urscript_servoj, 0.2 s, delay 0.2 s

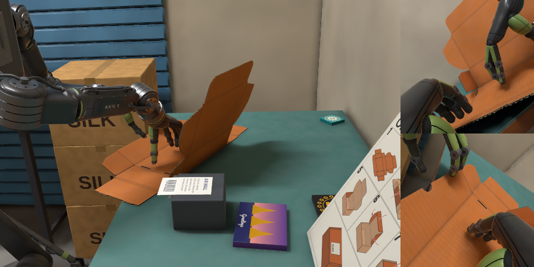R joints 69 20 -88 71 89 -43 -27, 535 18 810, 1 2 -100, 32 95 2, 96, tips 16 -11 123, 21 104 125, 4 106 125, -12 107 122, -28 105 102. L joints -9 34 -22 119 -12 -29 42, 459 173 817, 56 -16 -81, -79 19 -58, 47, tips 15 -16 124, 21 -78 125, 4 -78 125, -12 -79 122, -28 -81 109. Torso joints 416. Base. Camera 759 -1042 1297, -10 92 -38, 99 9 -5
servoj([1.2018, 0.3448, -1.5304, 1.2473, 1.5501, -0.7583, -0.4669]) # right
rq_move(0) # right
set_thumb([0.016, -0.011, 0.123]) # right
set_index([0.021, 0.104, 0.125]) # right
set_middle([0.004, 0.106, 0.125]) # right
set_ring([-0.012, 0.107, 0.122]) # right
set_little([-0.028, 0.105, 0.102]) # right
servoj([-0.1500, 0.5912, -0.3871, 2.0701, -0.2031, -0.5020, 0.7290]) # left
rq_move(130) # left
set_thumb([0.015, -0.016, 0.124]) # left
set_index([0.021, -0.078, 0.125]) # left
set_middle([0.004, -0.078, 0.125]) # left
set_ring([-0.012, -0.079, 0.122]) # left
set_little([-0.028, -0.081, 0.109]) # left
set_torso([0.416])
set_base([0.000, 0.000, 0.0000])

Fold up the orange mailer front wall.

servoj([1.2277, 0.3704, -1.5992, 1.2502, 1.3700, -0.6698, -0.1083]) # right
set_thumb([0.015, -0.012, 0.123]) # right
set_index([0.021, 0.106, 0.124]) # right
set_ring([-0.013, 0.107, 0.121]) # right
servoj([-0.1551, 0.5864, -0.3828, 2.0674, -0.2123, -0.4922, 0.7283]) # left
rq_move(131) # left
set_thumb([0.015, -0.017, 0.124]) # left
set_little([-0.028, -0.080, 0.109]) # left
set_base([0.000, 0.000, 0.0001])
